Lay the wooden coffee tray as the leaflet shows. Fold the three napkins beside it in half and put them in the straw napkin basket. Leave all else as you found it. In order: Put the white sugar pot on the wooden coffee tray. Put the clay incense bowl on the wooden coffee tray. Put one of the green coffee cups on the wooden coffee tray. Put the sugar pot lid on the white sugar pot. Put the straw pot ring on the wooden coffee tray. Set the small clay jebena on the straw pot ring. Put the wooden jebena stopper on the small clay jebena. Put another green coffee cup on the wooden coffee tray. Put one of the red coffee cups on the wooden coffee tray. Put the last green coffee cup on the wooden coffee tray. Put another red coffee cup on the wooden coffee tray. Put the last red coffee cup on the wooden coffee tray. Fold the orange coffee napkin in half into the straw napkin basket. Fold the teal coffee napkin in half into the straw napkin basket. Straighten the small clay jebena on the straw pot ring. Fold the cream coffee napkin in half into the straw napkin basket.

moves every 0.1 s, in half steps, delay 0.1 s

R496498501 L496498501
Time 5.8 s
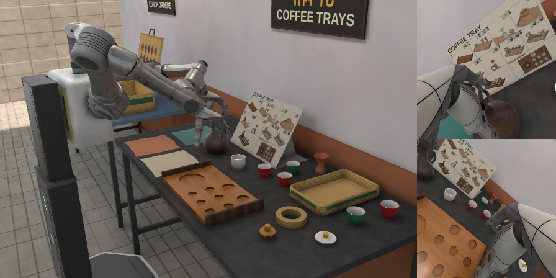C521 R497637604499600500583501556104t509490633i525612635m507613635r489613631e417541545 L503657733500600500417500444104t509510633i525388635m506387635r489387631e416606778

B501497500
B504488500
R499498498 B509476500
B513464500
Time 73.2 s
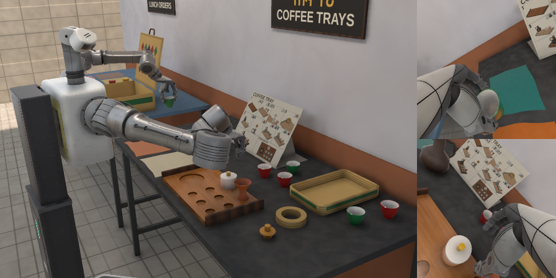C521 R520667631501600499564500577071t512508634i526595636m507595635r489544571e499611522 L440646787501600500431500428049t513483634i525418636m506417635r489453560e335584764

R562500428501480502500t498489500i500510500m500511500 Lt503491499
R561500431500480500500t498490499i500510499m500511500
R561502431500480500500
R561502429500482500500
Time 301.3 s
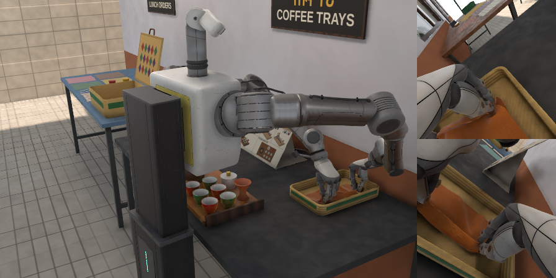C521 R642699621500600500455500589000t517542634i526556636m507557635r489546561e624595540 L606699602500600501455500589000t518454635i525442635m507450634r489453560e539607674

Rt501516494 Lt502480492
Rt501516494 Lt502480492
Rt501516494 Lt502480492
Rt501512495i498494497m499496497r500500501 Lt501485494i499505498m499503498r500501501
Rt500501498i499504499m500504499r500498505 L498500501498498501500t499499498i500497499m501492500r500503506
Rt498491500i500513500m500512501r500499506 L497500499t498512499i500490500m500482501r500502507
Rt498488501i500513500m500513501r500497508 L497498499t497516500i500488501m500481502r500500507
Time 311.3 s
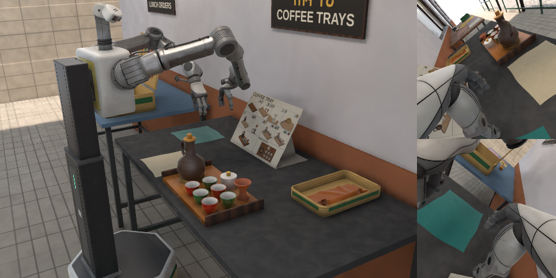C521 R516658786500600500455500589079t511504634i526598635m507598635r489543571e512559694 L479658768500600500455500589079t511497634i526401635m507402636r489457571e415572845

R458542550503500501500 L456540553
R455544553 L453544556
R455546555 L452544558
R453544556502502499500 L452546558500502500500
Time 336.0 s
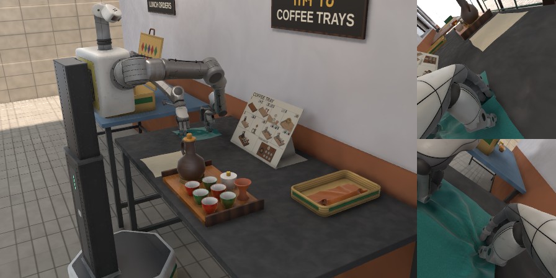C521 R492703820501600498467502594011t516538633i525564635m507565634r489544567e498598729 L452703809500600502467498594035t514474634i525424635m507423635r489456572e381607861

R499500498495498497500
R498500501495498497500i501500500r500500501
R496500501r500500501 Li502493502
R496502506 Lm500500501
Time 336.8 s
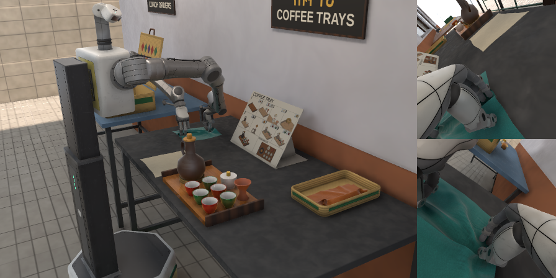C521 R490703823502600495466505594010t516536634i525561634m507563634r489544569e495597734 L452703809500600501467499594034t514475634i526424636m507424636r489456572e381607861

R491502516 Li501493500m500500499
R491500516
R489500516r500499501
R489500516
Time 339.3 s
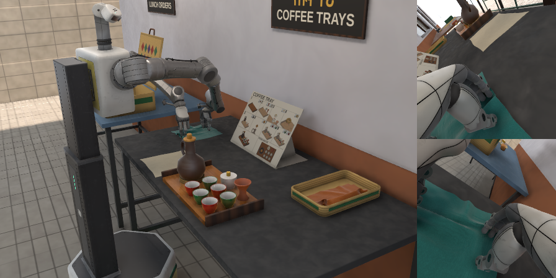C521 R487702830502600496466504594050t513518634i526584636m506585636r489543571e490599739 L452702809500600501467499594037t514476634i526424635m507422635r489456572e381607861

R500490494503492501500m500506499 L499490496500492500500t500502500i500497500
R501492496505488503500m500502499 L500494494497488499500
R504496499508486504500t500499500m500499500 L504496488497486499500
R506498498508486504500m500499500 L508498487497484499500
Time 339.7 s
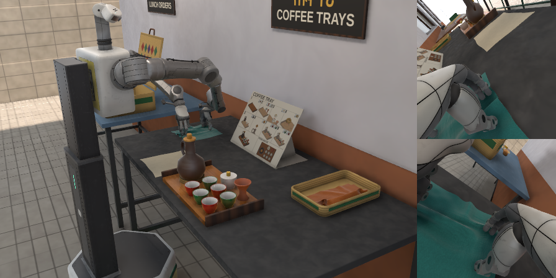C521 R488701829501600498461502592062t512512634i526590635m507591635r489543571e491599738 L453701809500600500461500592043t514479634i526419635m507419635r489456572e380605862

R508500497505486503500 L508500487497486499500
R505502496503490501500 L503502491500490500500
R499504498503494501500 L500504494500494500500
R499504498 L501504496
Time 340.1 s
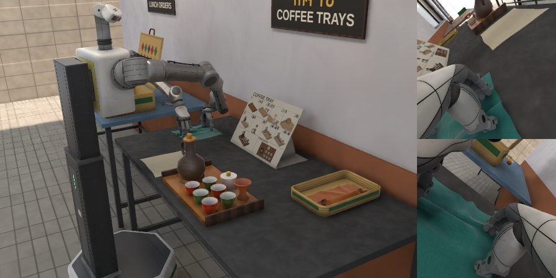C521 R489702830499600502453498588062t512512634i526590635m507590635r489543571e492603736 L454701807500600500453501588043t514479634i526419635m507419635r489456572e380605862

hold
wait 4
R498498494
hold
hold
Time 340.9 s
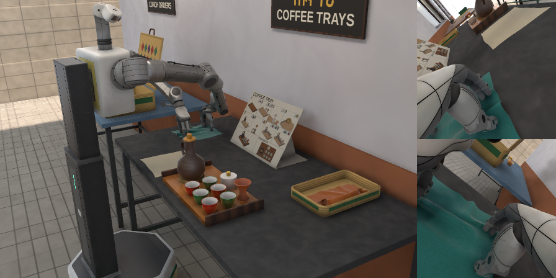C521 R489702830499600502452498588062t512512634i526590635m507590635r489543571e491605736 L454702807500600499452501588043t514479634i526419635m507419635r489456572e380606861

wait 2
L499500498
R499500496 L499502498
L499504496
hold
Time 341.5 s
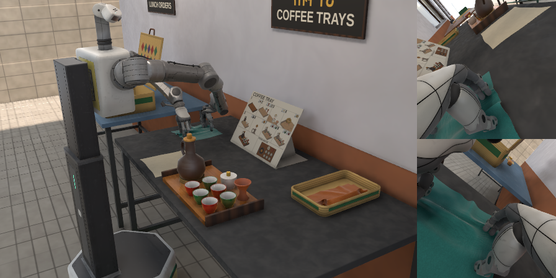C521 R489703830499600502452498588062t512512634i526590635m507590635r489543571e491605736 L454703807500600499452501588043t514479634i526419635m507419635r489456572e380606861

L499502498
L499504498
R499500496
hold
R499500498
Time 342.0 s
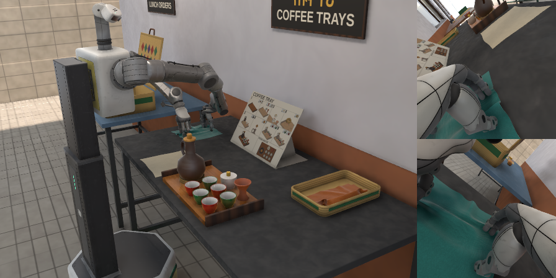C521 R489703829499600502452498588062t512512634i526590635m507590635r489543571e491605736 L454703807500600499452501588044t514479634i526419635m507419635r489456572e380607861

hold
hold
Rt501509500i499492500m500493500
Rt503520500i500489501m500488501
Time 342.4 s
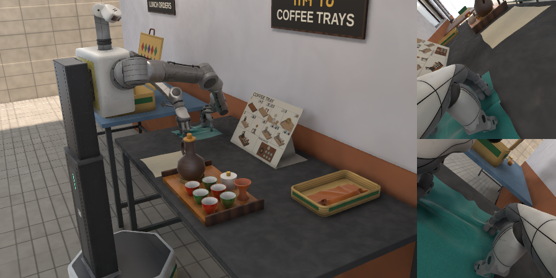C521 R489703830499600502452498588062t512511634i526590635m507590635r489543571e491605736 L454703807500600500452501588044t514479634i526419635m507419635r489456572e380607861

Ri500489501m500488501
Ri500489500m500488500
Rt502512499i500490499m500490499
Rt501507499
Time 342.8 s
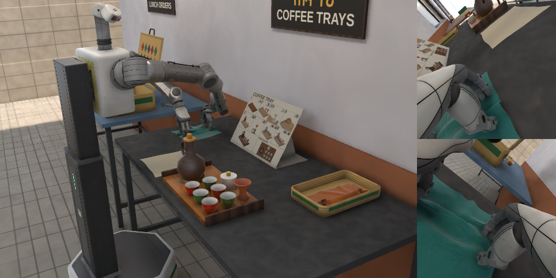C521 R489703829499600502452498588031t515528635i525575636m507575636r489543571e491605736 L454703807500600500452501588044t514479634i526419635m507419635r489456572e380607861

Rt501508499i500496500
Rt500502500 Li500500501
Rm500499500
Rt500499500
hold
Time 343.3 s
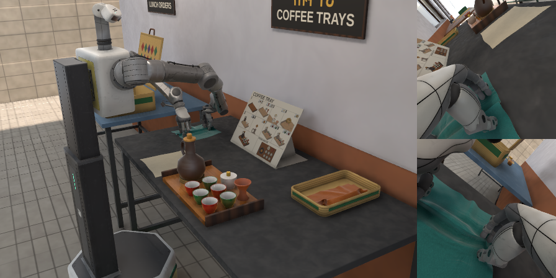C521 R489703830499600502452498588022t515532634i525570635m507570635r489543571e491605736 L454703807500600499452501588044t514479634i526420636m507419635r489456572e380607861

hold
R499500496497500499500
R499500496495500497500 L499502498503500501500i500499500
hold
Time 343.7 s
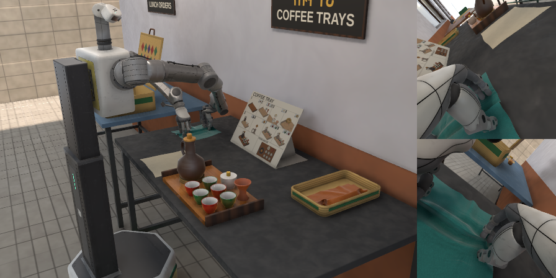C521 R489703829500600501452499588022t515532634i525569635m507569635r489543571e491605736 L454703807500600499452501588044t514479634i526420636m507419635r489456572e380607861

Li499499499
hold
hold
L499502498502500499500
hold
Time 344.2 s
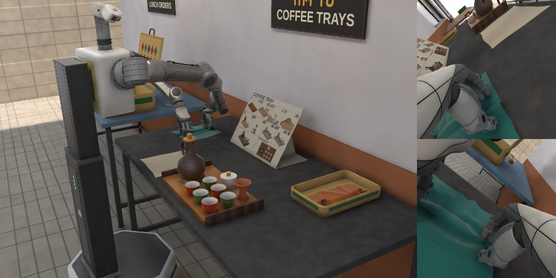C521 R489703830500600500452500588022t515531634i525569635m507569635r489543571e490604737 L454703807500600500452500588044t514479634i525419635m507419635r489456572e380606861

Li501500500
R499500498
Li501500501
L497502497
Rt501505500i500495500m500496500
Rt501507500i500492500m500492500
hold
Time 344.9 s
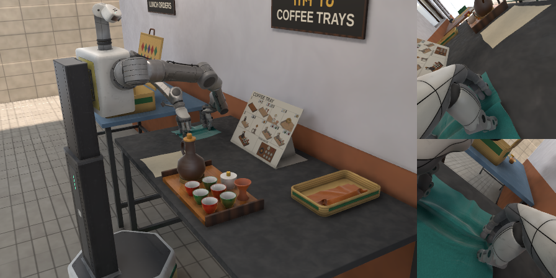C521 R489703830500600500452500588021t515532634i525569635m507568635r489543571e490605737 L454703807500600500452500588043t514479634i526420636m507419635r489456572e380606861

hold
Li500499500
hold
hold
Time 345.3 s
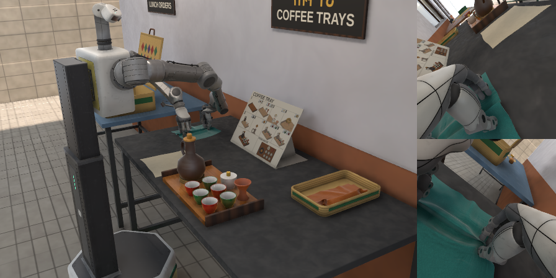C521 R488703830500600500452500588009t516538634i525564636m507561635r489543571e490605737 L454703807501600500452500588044t514479634i525420635m507419635r489456572e380606861

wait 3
Lt502488500i500511500m500511500
Lt502485500i501509501m500510502
Li500509501m500511501
Li499512500m500509500
Li499513498
